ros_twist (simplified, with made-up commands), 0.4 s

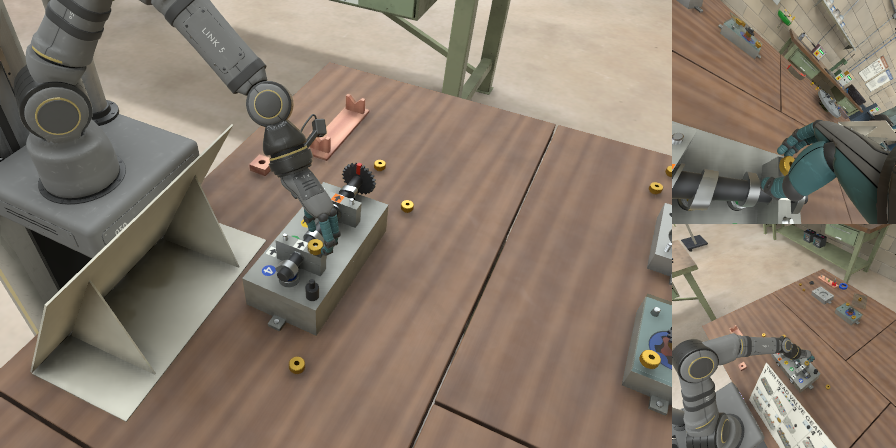R 516 55 976, 1 0 -100, 87 -49 1, 37, tips 14 16 105, 17 63 105, 4 68 106. Base. Camera 836 -501 1635, -33 63 -70, 88 47 0

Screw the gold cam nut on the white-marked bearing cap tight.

twist: {linear: {x: 0.014, y: -0.025, z: 0.001}, angular: {x: 0.00, y: 0.00, z: 0.00}}
gripper: {position: 0.036}
thumb: {thumb_x: 0.000, thumb_y: 0.000, thumb_z: 0.000}
index: {index_x: 0.000, index_y: -0.002, index_z: 0.001}
middle: {middle_x: 0.000, middle_y: -0.002, middle_z: -0.003}
cmd_vel: {linear: {x: 0.000, y: 0.000}, angular: {z: 0.000}}
